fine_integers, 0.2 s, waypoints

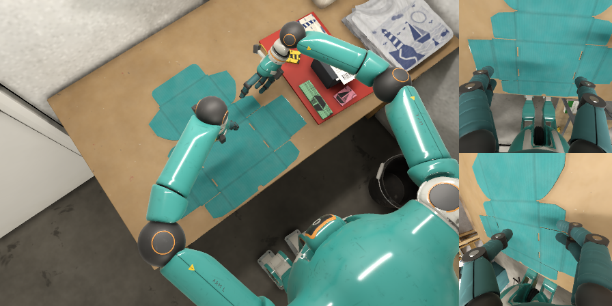R 619 -152 100, 0 53 -85, 1 -85 -53, 71, tips 0 -47 146, 12 42 147, -12 42 147. L 532 62 177, 0 0 -100, 1 -100 0, 126, tips 0 75 145, 12 -74 147, -12 -74 147. Base. Camera 289 199 1112, 20 -15 -97, -61 -79 0
61947,-15159,9985,-25782,-62,-79,7113,0,-4667,14585,1151,4157,14679,-1152,4157,14679,53184,6190,17658,-31390,-143,55,12610,0,7515,14544,1151,-7404,14655,-1152,-7404,14655,0,0,0

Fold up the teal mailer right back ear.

61939,-15159,9976,-25775,-62,-76,6400,0,-4069,14535,1151,3306,14630,-1152,3307,14630,52977,4848,13043,-31416,-135,8,12610,0,7514,14544,1151,-7404,14655,-1151,-7404,14655,2,-14,2
